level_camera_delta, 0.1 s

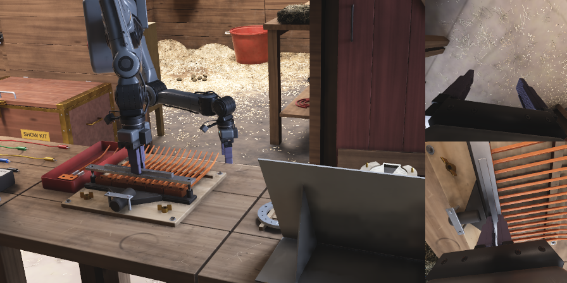R -244 621 1482, 0 100 0, 41 0 91, 11. L 8 862 2124, 0 100 0, -11 0 99, 94. Base. Camera 1561, -2 35 94, 100 6 0

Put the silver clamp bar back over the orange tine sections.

R500507499500500500489 L500500500 B500500500
